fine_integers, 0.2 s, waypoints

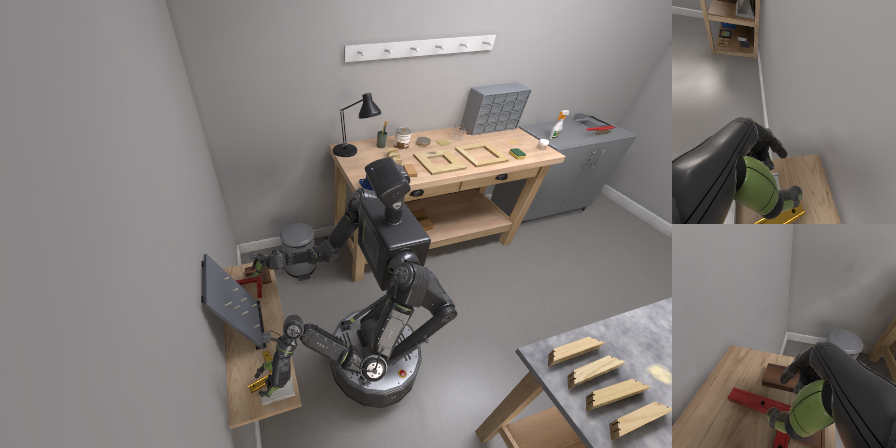R 564 -234 71, 55 -4 -83, -8 -100 0, 20, tips 15 22 124, 16 71 125, 6 44 74, -10 40 66, -21 39 60. L 593 309 127, 71 -12 -69, 8 -96 25, 24, tips 15 -20 124, 15 -74 125, 6 -44 74, -10 -40 66, -21 -39 60. Base. Camera 484 805 1227, -22 -72 -66, -96 29 0
56448,-23404,7095,29868,-1202,8984,2034,1501,2211,12436,1555,7135,12548,624,4355,7438,-983,4044,6614,-2146,3917,5968,59327,30878,12667,27060,2567,11226,2409,1508,-1959,12394,1545,-7381,12482,639,-4355,7416,-972,-3991,6640,-2146,-3922,5992,0,0,0

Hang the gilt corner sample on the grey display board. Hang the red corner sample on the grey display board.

56445,-23394,7124,29869,-1199,8987,1985,1525,2258,12404,1545,7160,12551,617,4354,7448,-985,4048,6618,-2114,3941,5973,57933,27988,9898,28632,3415,10274,2432,1519,-1930,12398,1543,-7396,12484,640,-4356,7425,-1055,-3985,6593,-2127,-3923,6002,-2,-4,0
